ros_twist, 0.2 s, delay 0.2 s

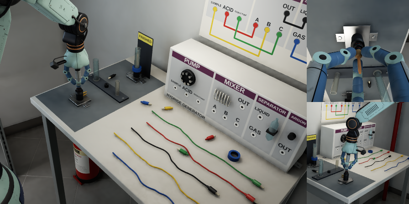R 352 237 951, 2 5 -100, 29 95 5, 13, tips 0 -12 146, 13 8 146, -14 8 147. Base. Camera 19 -720 1641, 47 64 -61, 84 -53 8

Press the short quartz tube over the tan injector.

twist: {linear: {x: 0.073, y: -0.021, z: 0.122}, angular: {x: -0.08, y: 0.00, z: 0.00}}
gripper: {position: 0.033}
thumb: {thumb_x: 0.000, thumb_y: 0.000, thumb_z: 0.000}
index: {index_x: 0.000, index_y: 0.000, index_z: 0.000}
middle: {middle_x: 0.006, middle_y: 0.000, middle_z: 0.004}
cmd_vel: {linear: {x: 0.000, y: 0.000}, angular: {z: 0.00}}
